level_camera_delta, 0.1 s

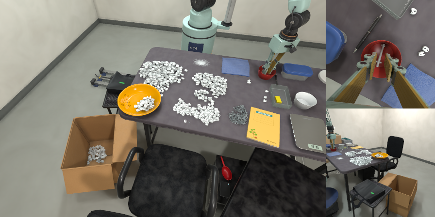R 681 782 958, -2 100 2, -98 -1 -21, 24. Base. Camera 1561, -1 77 63, 100 2 0

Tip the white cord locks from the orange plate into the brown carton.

R499475497
